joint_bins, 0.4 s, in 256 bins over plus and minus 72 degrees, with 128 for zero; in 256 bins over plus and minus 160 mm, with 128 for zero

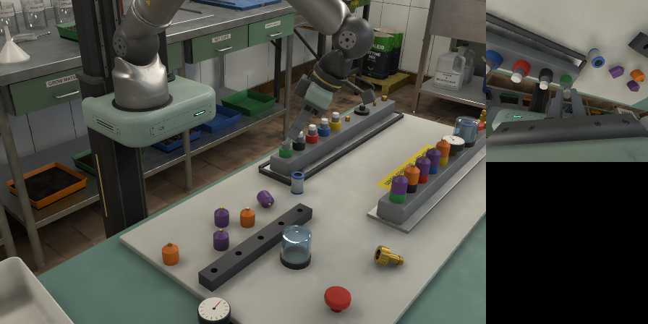R joints -5 40 3 85 -12 81 -18, 540 24 117, -38 -22 -90, 50 -87 0, 14. Torso joints 530. Camera 1079 -722 542, -59 65 -48, 74 68 0

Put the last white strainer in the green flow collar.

129 126 128 130 128 125 128 0 128
